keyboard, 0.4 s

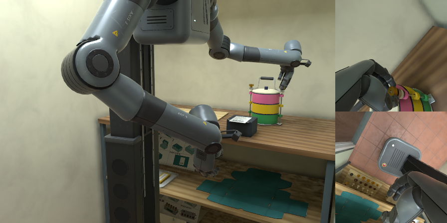R 156 358 880, 46 36 81, -38 91 -18, 35, tips 17 21 124, 26 72 125, 6 73 124, -15 73 121. L 595 199 1488, -26 95 14, -47 0 -88, 17, tips 17 -31 123, 25 -65 124, 6 -64 124, -13 -40 61. Base. Camera 1244, 0 21 98, 100 1 0

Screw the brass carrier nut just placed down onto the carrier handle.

R> x1 L> x15 thumb 1 -3 -1 index 0 2 0 middle 0 1 0 ring 0 -1 -4 B 0 0 -0.1
